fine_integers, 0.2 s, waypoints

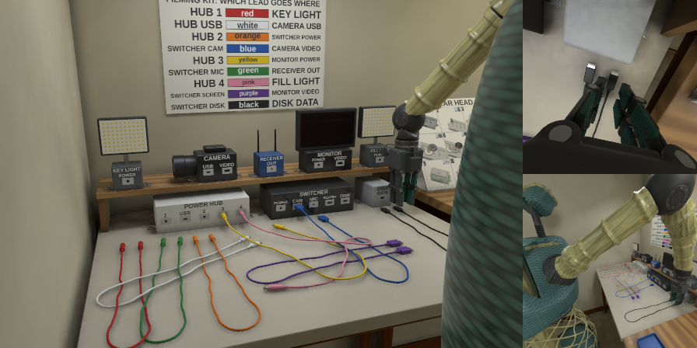R 629 -605 45, 0 0 -100, -39 -92 0, 25. Base. Camera 21 451 431, 73 -63 -26, -65 -76 -1
62860,-60456,4494,30769,-6269,-46,2491,0,0,0

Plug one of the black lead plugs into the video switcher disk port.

62683,-60350,1652,30773,-6275,52,2411,24,1,-1
